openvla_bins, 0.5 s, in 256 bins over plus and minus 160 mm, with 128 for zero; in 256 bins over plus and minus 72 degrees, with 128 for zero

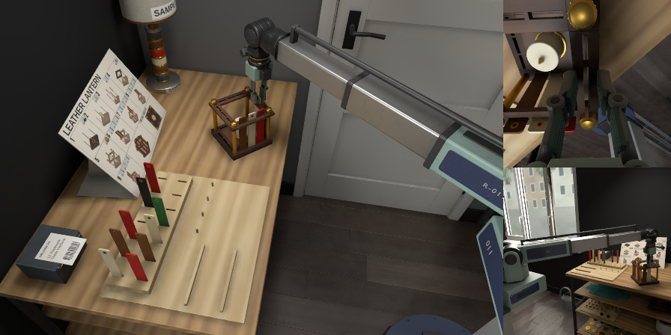R 22 -236 1245, -1 68 73, 84 -39 37, 22. Base. Camera 917, 1 -68 -74

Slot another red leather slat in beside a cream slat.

114 116 95 128 125 125 58 128 128 128
